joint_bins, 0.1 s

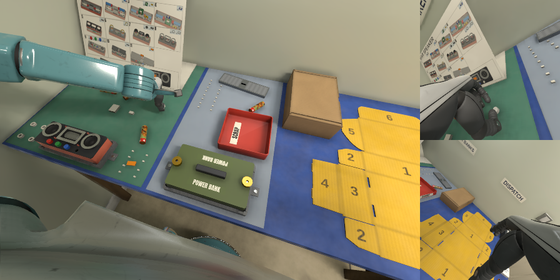R joints -8 74 76 126 94 -111 22, 315 -453 312, 0 0 -100, 100 0 0, 96, tips 15 -12 123, 21 106 124, 4 106 125. L joints 105 57 -122 115 35 -70 109, 531 324 20, 9 1 -100, -86 -51 -8, 9, tips 17 -30 106, 18 -64 108, 6 -43 74. Torso joints 252. Base. Head 18 57. Camera 157 22 471, 52 17 -84, 31 -95 0

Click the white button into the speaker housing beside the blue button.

128 128 128 128 128 128 128 255 128 128 128 128 128 128 128 128 128 126 127 128 127 126 129 129 23 128 128 128 128 128 128 128 128 128 128 128 128 128 128 128
